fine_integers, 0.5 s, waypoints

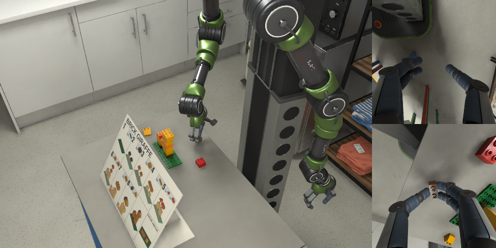R 143 -117 835, 1 2 -100, 69 72 2, 10, tips 0 -14 144, 12 12 147, -12 13 146. L -239 262 684, -2 0 -100, -99 13 2, 46, tips 0 32 145, 12 -31 147, -12 -31 147. Base. Camera 551 972 1985, -23 -70 -68, -95 33 -2
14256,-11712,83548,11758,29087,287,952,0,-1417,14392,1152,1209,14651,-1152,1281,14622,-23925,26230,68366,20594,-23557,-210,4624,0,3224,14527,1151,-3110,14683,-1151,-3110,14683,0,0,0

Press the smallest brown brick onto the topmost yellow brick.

13979,-15427,88801,20005,23877,943,0,0,532,13430,1152,-592,13851,-1151,-377,13913,-23941,26218,68365,20591,-23553,-218,4594,0,3183,14534,1151,-3097,14707,-1151,-3097,14707,7,-3,0
